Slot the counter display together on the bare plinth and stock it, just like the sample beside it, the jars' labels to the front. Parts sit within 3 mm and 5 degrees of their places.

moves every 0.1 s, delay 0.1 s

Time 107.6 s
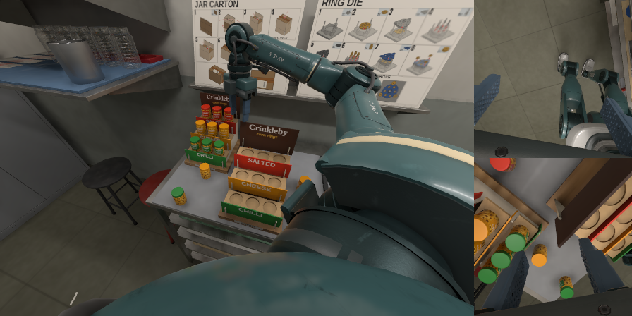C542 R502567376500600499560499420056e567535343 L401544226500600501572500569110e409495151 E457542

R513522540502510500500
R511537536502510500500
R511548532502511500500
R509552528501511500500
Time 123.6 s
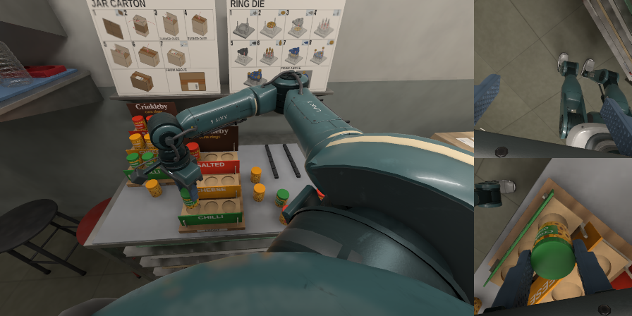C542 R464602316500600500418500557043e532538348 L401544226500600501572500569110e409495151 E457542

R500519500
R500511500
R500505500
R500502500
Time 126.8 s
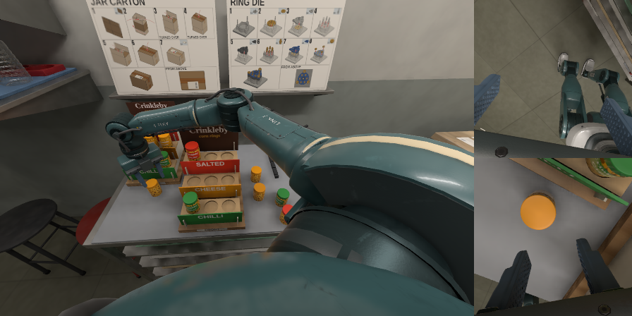C542 R424612338500600501575499566051e499545337 L401543226500600501572500569110e409494151 E457542

R486507509501519501500
R491504505501512500500
R496501502
hold
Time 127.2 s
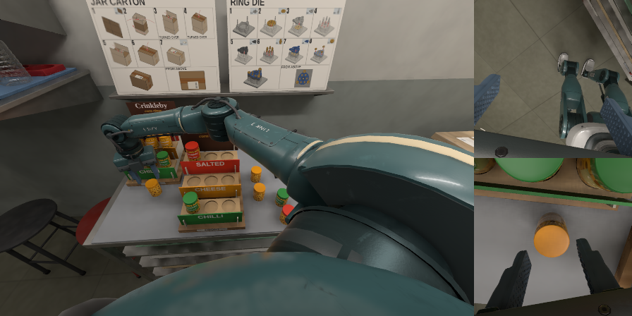C542 R418615342500600501592500539051e492548332 L401543226500600501572500569110e409494151 E457542

hold
R501512501500500500505
R500524501
R500525500
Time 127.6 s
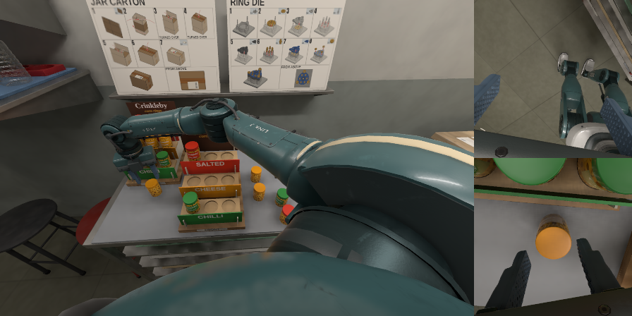C542 R417617343500600501592500539056e491549332 L401543226500600501572500569110e409494151 E457542

R500517500
R500510500
hold
hold
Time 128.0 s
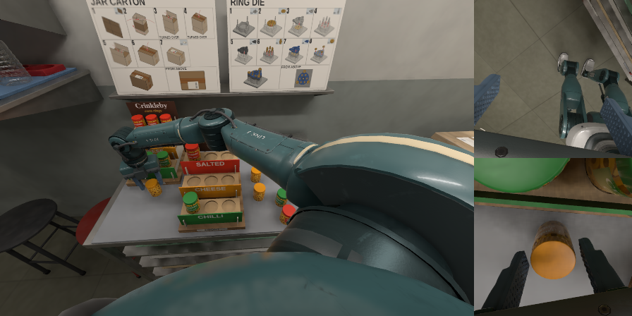C542 R417625342500600501592500539056e490553330 L401543226500600501572500569110e409494151 E457542

hold
R500500500500500500484
hold
hold
hold
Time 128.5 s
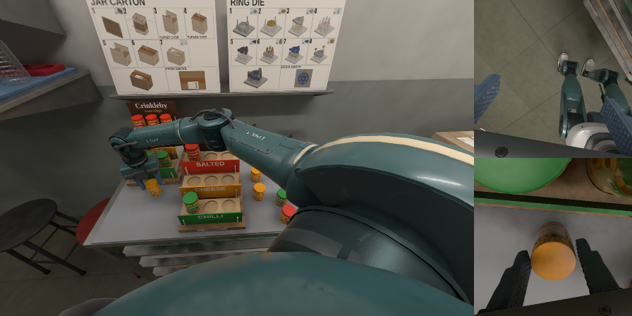C542 R417625342500600501592500539045e490553330 L401543226500600501572500569110e409494151 E457542

hold
hold
R502494499500497500496
R504483498500493500500
R509474498500485500500
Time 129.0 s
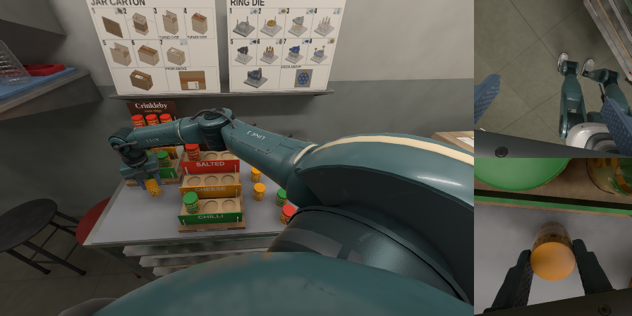C542 R418624342500600501591500540043e491553331 L401543226500600501572500569110e409494151 E457542

R516472495500474500500
R522473494500466500500
R523476493499462500500
R523477493499461499500
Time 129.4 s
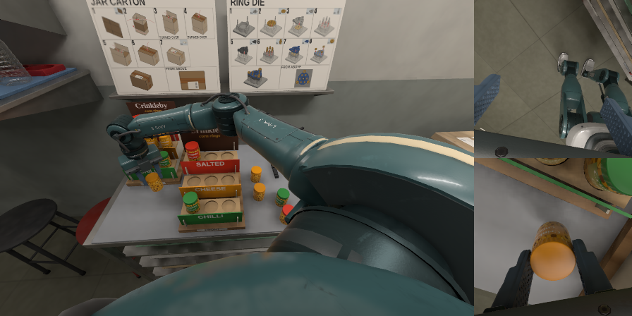C542 R424613340499600502571499570043e499546338 L401543226500600501572499569110e409494151 E457542

R524476492500461499500e524484512
R524477492500461500500e523483510
R524477493499461500500
R524477493499461499500
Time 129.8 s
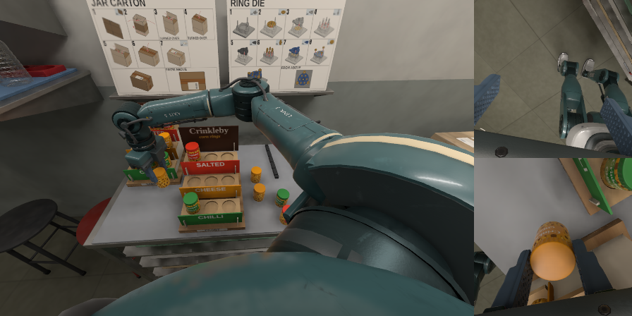C542 R436601337499600502511498599043e513538344 L401543226500600501572499569110e409495151 E457542

R523476493500461500500
R523478493500461500500
R524477493499461499500
R525478495499461499500
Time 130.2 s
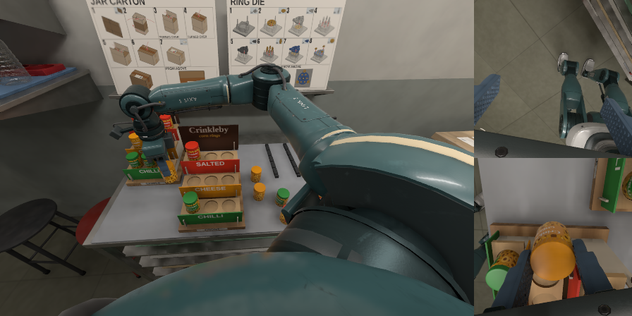C542 R446592334499600502459498591043e521534346 L401543226500600501572500569110e409494151 E457542

R526480499500460500500
R526483501500463500500
R523486502500468499500e523494502
R518493502500475499500e518495501
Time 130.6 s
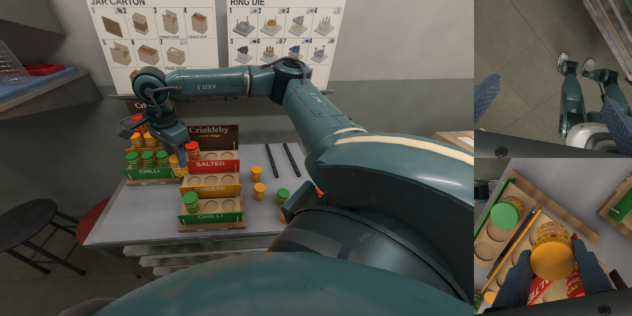C542 R457583333499600501415498553043e532532348 L401543226500600501572499569110e409494151 E457542

R511500502500483500500
R506503501500491500500
hold
R501500500
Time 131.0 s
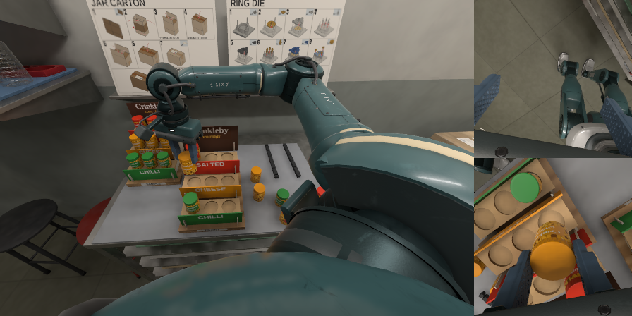C542 R463582334499600501404499528043e538532348 L401544226500600501572499569110e409495151 E457542

hold
hold
hold
R500516500500498500500
R500531500
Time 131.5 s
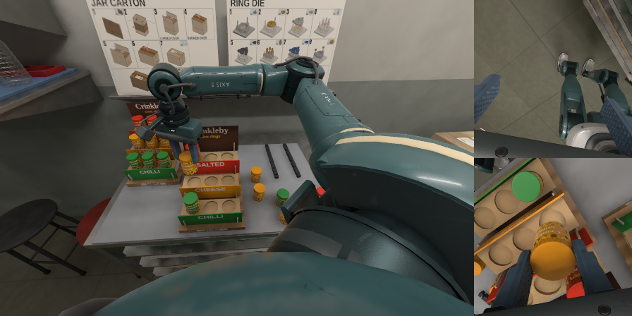C542 R463583334499600501404498527043e538532348 L401544226500600501572500569110e409495151 E457542

R500532501500498500500
R500526500
R500519500
R500512500
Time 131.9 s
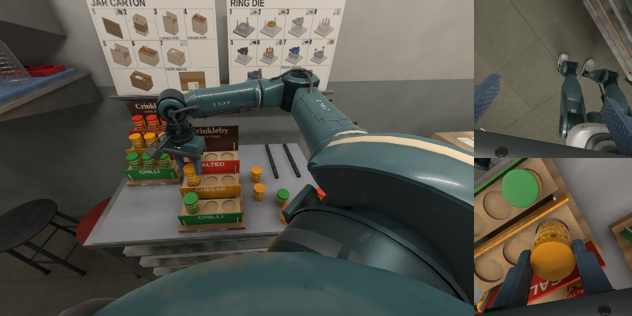C542 R463596334499600501403499525043e538537348 L401544226500600501572500569110e409495151 E457542

R500506500
hold
hold
R500500500500500499513
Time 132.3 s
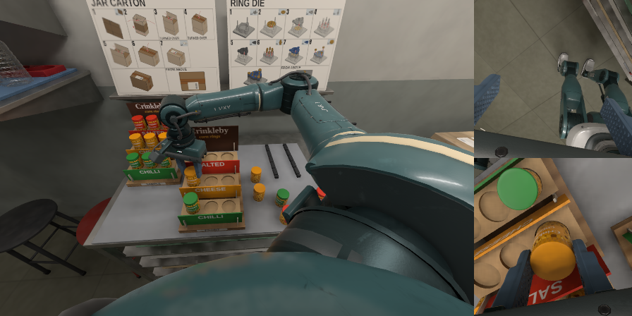C542 R463599334499600501403499525043e538539348 L401544226500600501572500569110e409495151 E457542

hold
R500499500500500500500
hold
hold
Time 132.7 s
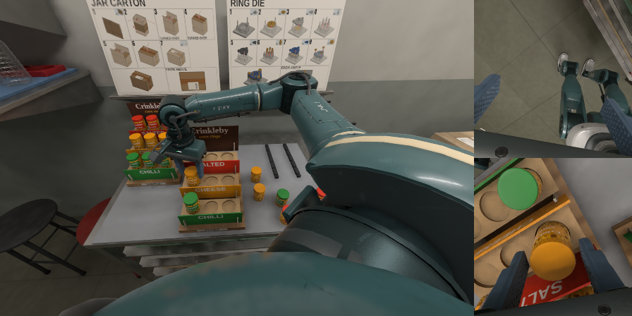C542 R463598334499600501403499525056e537539348 L401544226500600501572500569110e409495151 E457542

hold
R500498500
R500488500
R500478498
R501478487
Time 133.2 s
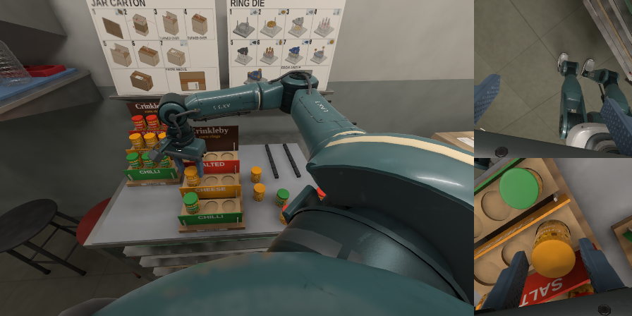C542 R463596334499600501403499525056e538538348 L401544226500600501572500569110e409495151 E457542

R501483476
R501489473
R502494475
R502497485
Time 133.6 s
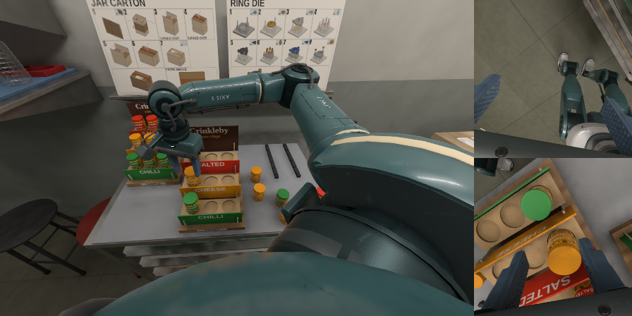C542 R464588326499600501403499525056e536535348 L401544226500600501572500569110e409495151 E457542

R500499495
Re501496500
hold
hold
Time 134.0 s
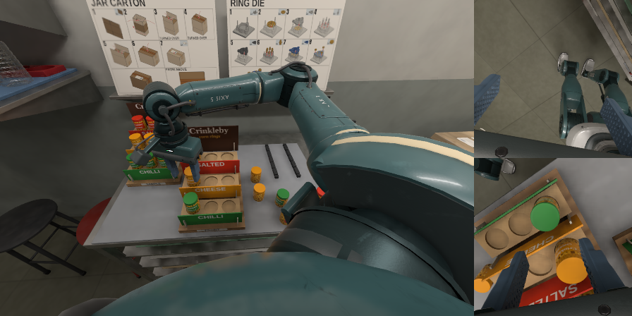C542 R464588322499600501403499525056e535533348 L401544226500600501572500569110e409495151 E457542

hold
B500500494
B500500483
B500500470
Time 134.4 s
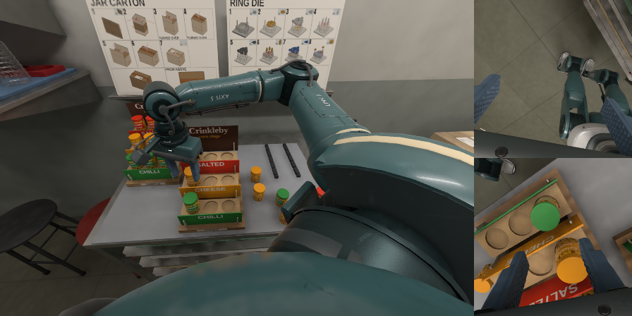C542 R464588322499600501403499525056e535533348 L401544226500600501572499569110e409495151 E457542

B500500458
B500500448
B500500441
B500500434
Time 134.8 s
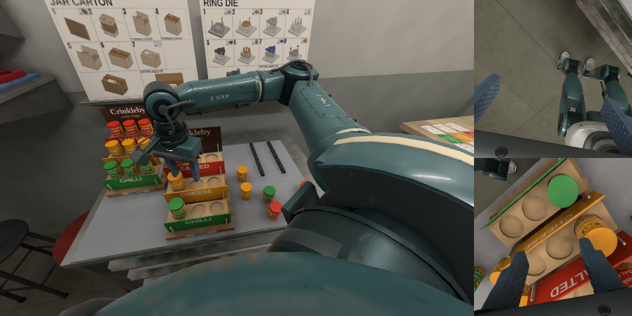C542 R464588322499600501403499525056e535533348 L401544226500600501572499569110e409495151 E457542

B500500429
B500500426
B500500425
B499500427
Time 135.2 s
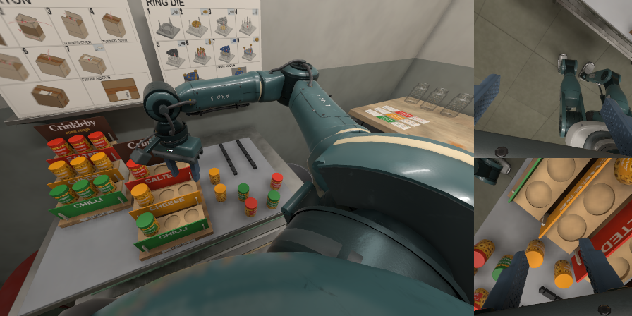C542 R464588322499600501403499525056e535533348 L401544226500600501572500569110e409495151 E457542

B499500431
B500501436
B500501443
B500500452
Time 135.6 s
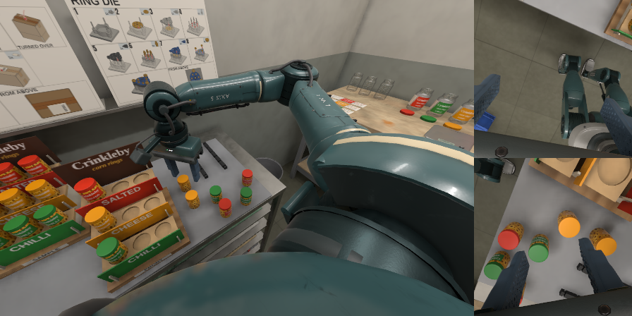C542 R464588322499600501403499525056e535533348 L401544226500600501572500569110e408495151 E457542

B500500463
B500500475
B500500487
hold
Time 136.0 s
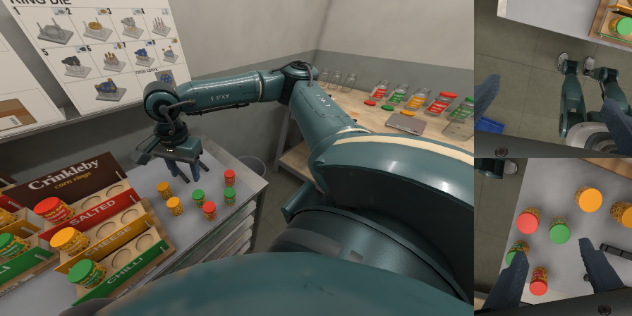C542 R464588322499600501403499525056e535533348 L401544226500600501572500569110e409495151 E457542

hold
hold
hold
E502500
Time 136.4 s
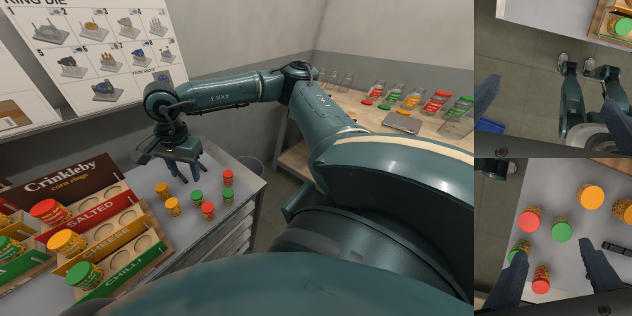C542 R464588322499600501403499525056e535533348 L401544226500600501572500569110e409495151 E457542

E518501
E547501
E577501
E594501
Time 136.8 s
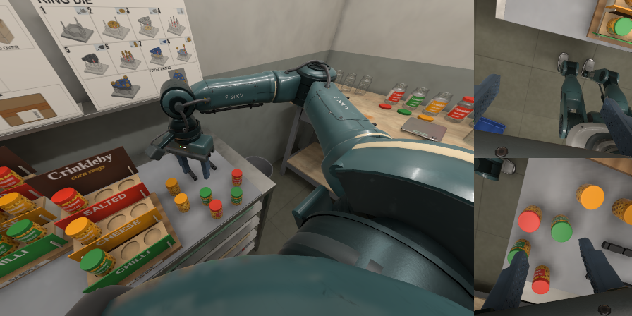C543 R475587325499600501407499536056e549533343 L401544237500600501580500560110e401495162 E463543

E589502
E563501
hold
hold
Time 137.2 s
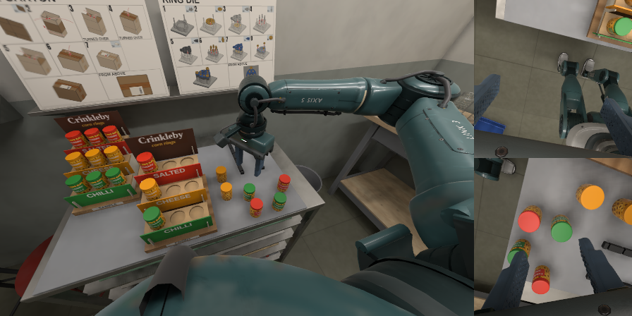C543 R510587328500600501424499565056e585533320 L411544271500600501596500529110e384494200 E483543

hold
hold
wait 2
R513509505500502500500
R526519511500504500500
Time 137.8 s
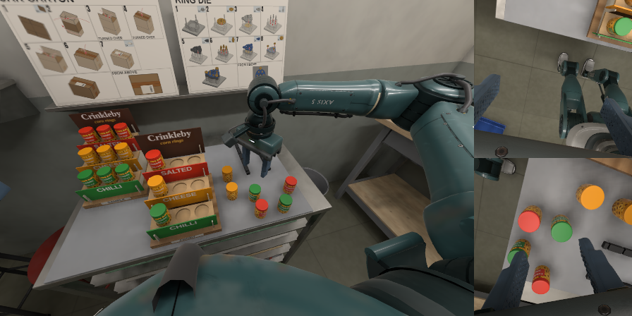C543 R513587328500600501426499568056e588533317 L412544273500600501596500527110e383494203 E485543

R537526516500505500500
R543530519500506500500
R546533520500506500500
R545533520500506500500
